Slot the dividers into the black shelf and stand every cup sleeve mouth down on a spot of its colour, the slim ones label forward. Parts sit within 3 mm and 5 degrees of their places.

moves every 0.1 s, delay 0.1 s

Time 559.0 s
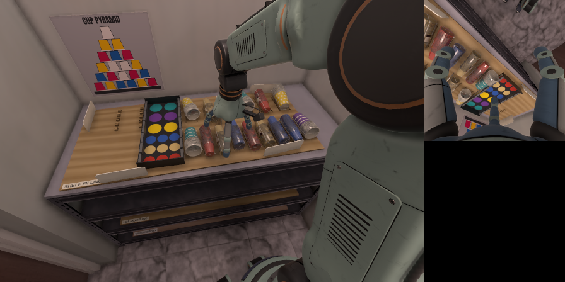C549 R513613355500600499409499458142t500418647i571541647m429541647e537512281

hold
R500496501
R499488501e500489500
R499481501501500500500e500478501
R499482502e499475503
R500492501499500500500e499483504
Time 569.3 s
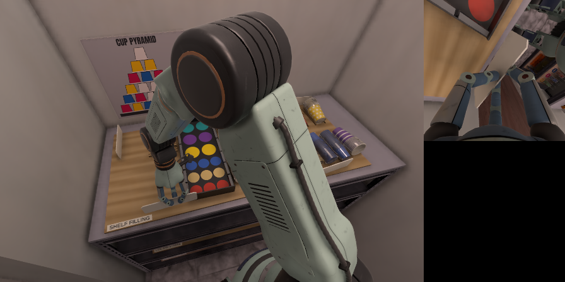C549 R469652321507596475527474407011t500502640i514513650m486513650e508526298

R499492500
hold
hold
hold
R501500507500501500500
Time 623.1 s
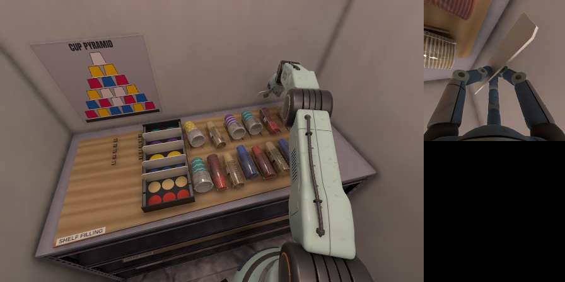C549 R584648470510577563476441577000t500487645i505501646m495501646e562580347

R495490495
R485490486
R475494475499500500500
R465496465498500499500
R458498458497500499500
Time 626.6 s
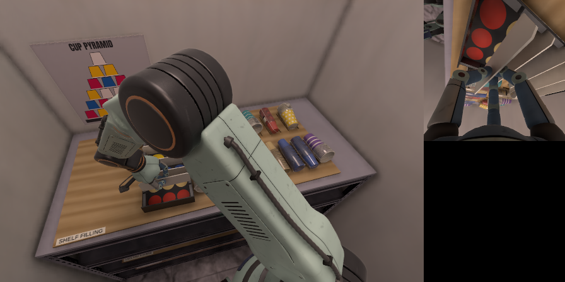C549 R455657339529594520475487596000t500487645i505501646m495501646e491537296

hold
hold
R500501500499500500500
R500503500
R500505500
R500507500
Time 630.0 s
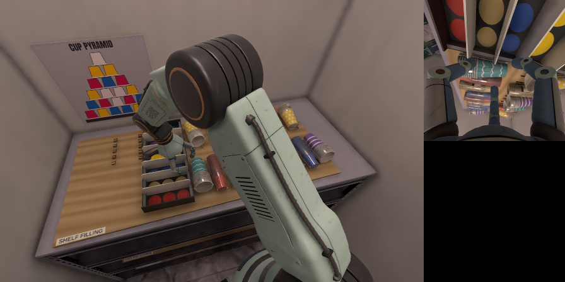C549 R476654362523597499521496598071t500456646i537522647m462522647e506538314

R544495549495551508500
R544496548497550509500
R544496547499550509500
R545497547500551510500
R545497547502551510500
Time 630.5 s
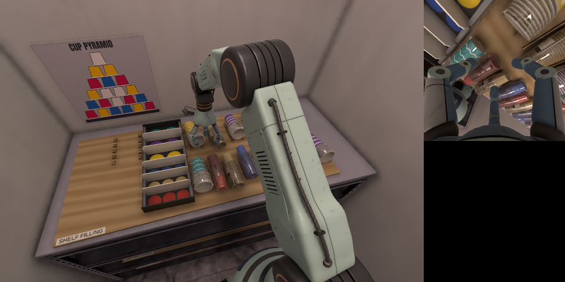C549 R496652386499598481588510546071t500456646i537522647m462522647e521545328

R545497547504551509500
R543496546506550508500
R543497545508551507500
R542498545509551505500
R542499546510550503500
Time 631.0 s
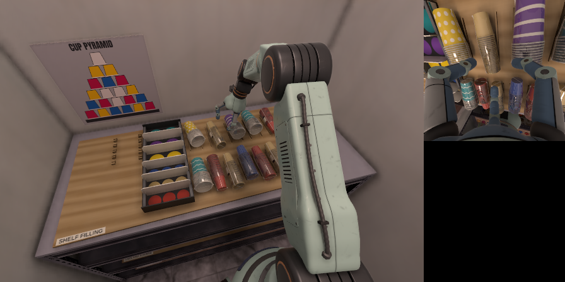C549 R520650413472596504585527455071t500456646i537522647m462522647e540548334

R541501547510546501500
R539502547509539500500
R535505545506528499500
R530508540504517499500
R518513530503507499500
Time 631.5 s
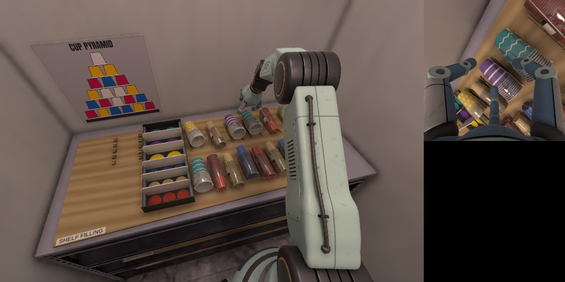C549 R545651441487592536526539412071t500456646i537522647m462522647e549558340

R508516519502502499500
R501514509
R499509504
R498504501
hold
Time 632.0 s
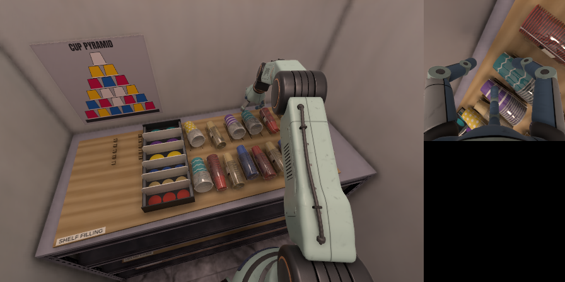C549 R549657448489592539523540411071t500456646i537522647m462522647e550566344

hold
hold
R499505502
R499511504
R498520507
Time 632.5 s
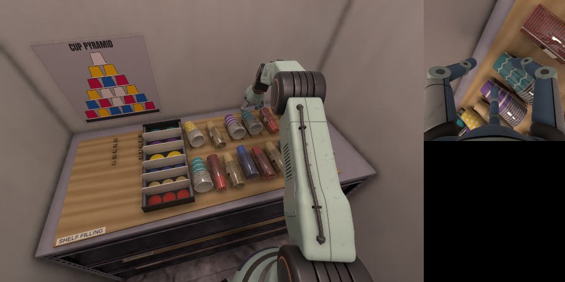C549 R548658449489591539523541412071t500456646i537522647m462522647e550567344

R497526509
R497526509
R498521507
R499515505
R499509503
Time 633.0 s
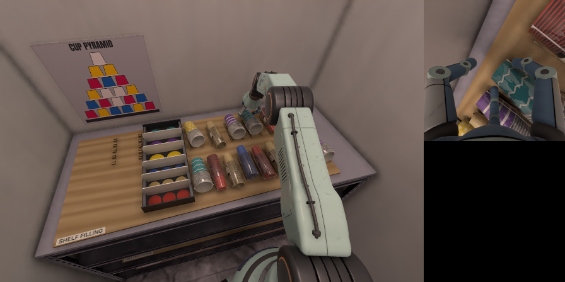C549 R547671453489592539523540411071t500456646i537522647m462522647e549581349

R499504501
hold
R500500500
hold
Rt500506501i495497500m505497500
R501501500500500499500t500512501i490494500m511494500
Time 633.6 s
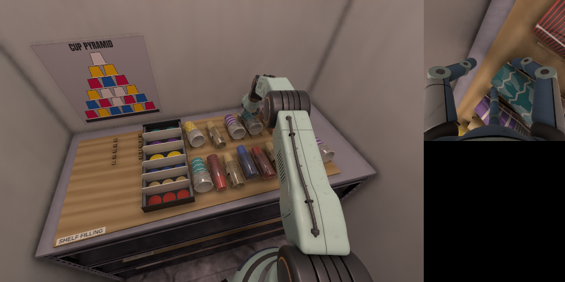C549 R547673454489591539523540412071t500456646i537522647m462522647e549582349

Rt500512500i490494500m511494500
R500500500500501500500t500503499i498499499m502499499
R500500500t500500499i494498498m505498498
Rt500500499i492497497m508497497
Rt500502499
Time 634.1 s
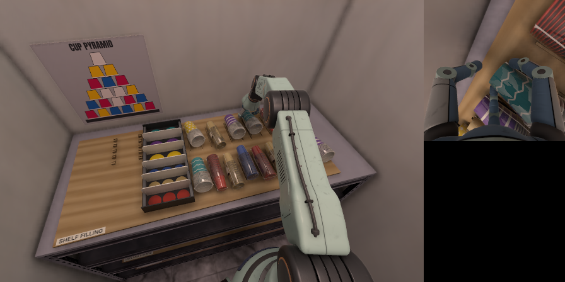C549 R547673454490592539523540411058t500466646i534518647m466518647e549582349

hold
hold
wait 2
R500496499
R501491498
R502483495
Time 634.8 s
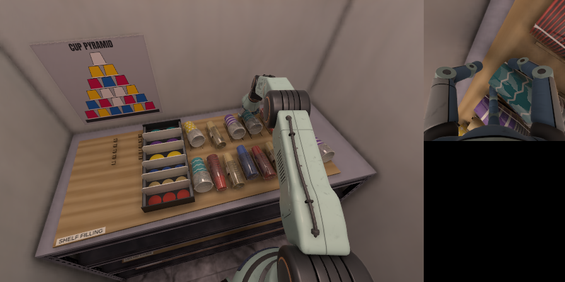C549 R547672453490592539523540411055t500468645i533516646m467517646e549580348

R502475490499500500500
R504466483495500499500
R507463476490500497500
R509465469486500496500
R510470464485500496500
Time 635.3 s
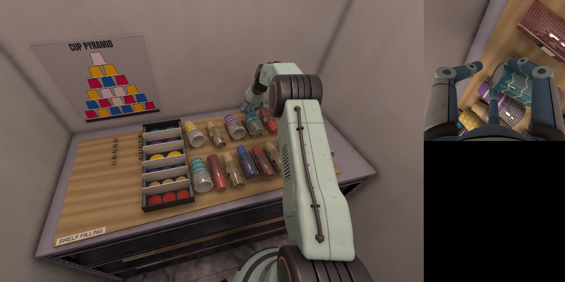C549 R549656444492595530524531408055t500468645i533516646m467516646e549564343

R511476461487500497500i492499499
R511479461490500498500
R508474469494500498500
R504467481
R502462491
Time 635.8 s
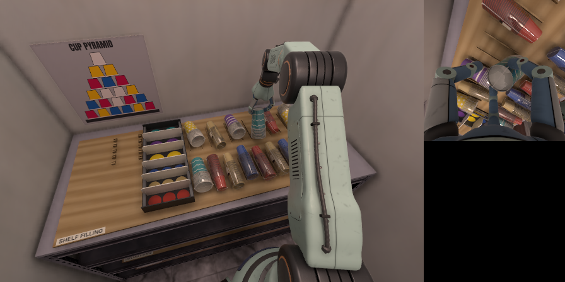C549 R554644426496599514525515404055t500468645i533516646m467516646e550551336

R501462497
R501470500
R500482500
R500492500
R500497500
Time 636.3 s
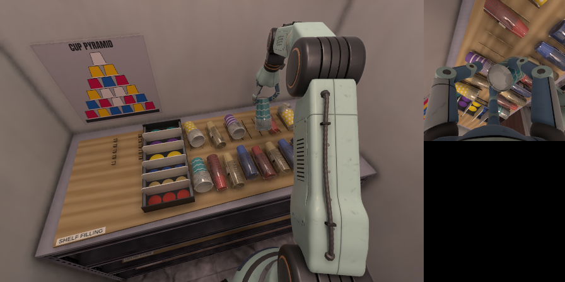C549 R555626424497599514525514404055t500468645i533516646m467516646e550544331

hold
hold
hold
hold
hold
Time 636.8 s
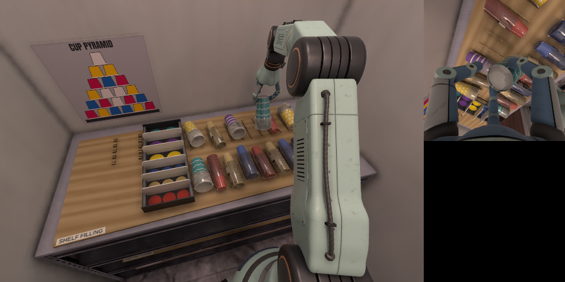C549 R555626424497599514525514404055t500468645i533516646m467516646e550544331

hold
hold
hold
hold
hold
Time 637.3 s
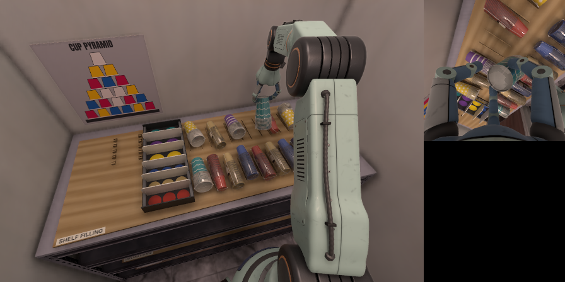C549 R555626424497599514525514404055t500468645i533516646m467516646e550544331

hold
hold
hold
hold
hold
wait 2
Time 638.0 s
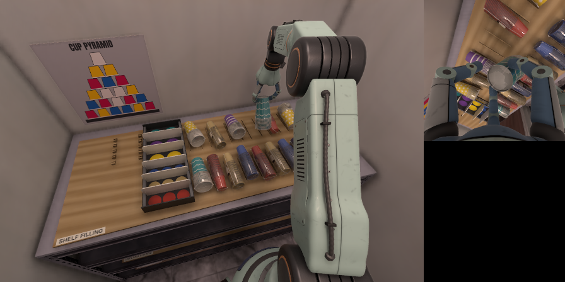C549 R555626424497599514525514404055t500468645i533516646m467516646e550544331

R493500501
R485500502
R472499502501498500500
R459498501502497501500
R449497499504494501500
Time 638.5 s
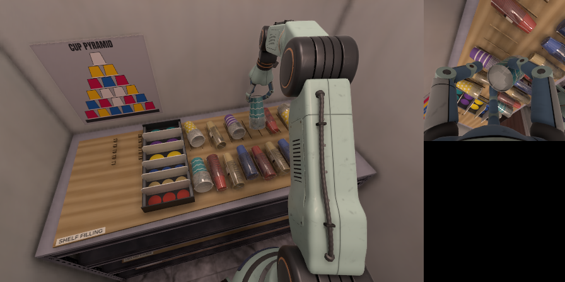C549 R543626425496599515527515405055t500468645i533516646m467516646e544543331

R442496498506492502500
R441494496507490503500
R441493494508487504500
R441494493508486505500
R440495493508487505500
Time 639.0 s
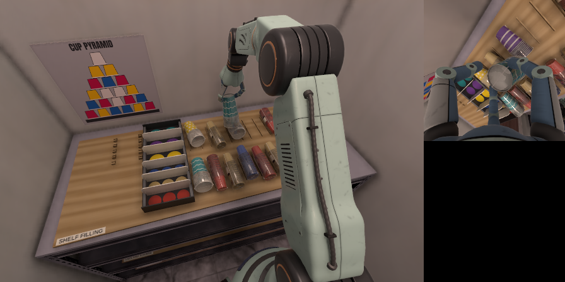C549 R513623423487596525543528414055t500468645i533516646m467516646e535538325

R441495493508487506500
R441495493508486507500
R441495493508485507500
R442496494508485507500
R442497495508485508500
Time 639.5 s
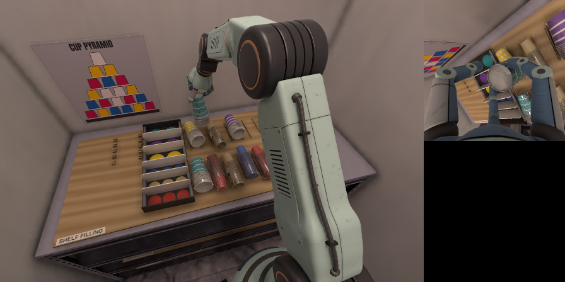C549 R477620419467588534560547436055t500468645i533516646m467516646e524535320

R441498496507485510500
R441499497507484510500
R441500498506484510500
R440501501505487509500
R444503504504490507500
